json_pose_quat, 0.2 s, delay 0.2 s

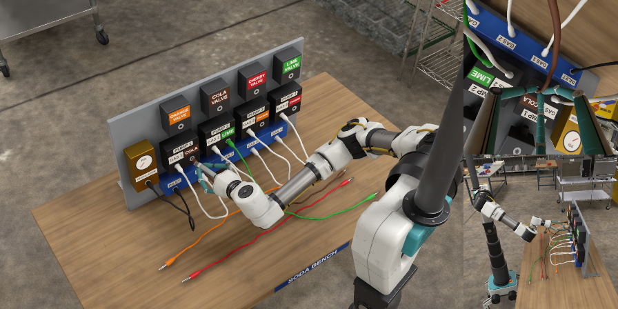R 682 -57 170, 91 -19 -37, 20 98 0, 7, tips 0 -15 197, 5 6 197, -6 4 197. Base. Camera -214 737 1492, 47 -50 -73, -73 -68 -1
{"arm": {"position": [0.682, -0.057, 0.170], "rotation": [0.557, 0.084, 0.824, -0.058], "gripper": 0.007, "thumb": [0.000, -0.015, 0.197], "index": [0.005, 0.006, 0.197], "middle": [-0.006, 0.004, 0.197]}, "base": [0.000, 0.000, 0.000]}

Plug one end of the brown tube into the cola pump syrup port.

{"arm": {"position": [0.678, -0.057, 0.169], "rotation": [0.609, 0.088, 0.786, -0.067], "gripper": 0.001, "thumb": [0.000, -0.012, 0.197], "index": [0.004, 0.003, 0.196], "middle": [-0.004, 0.002, 0.196]}}
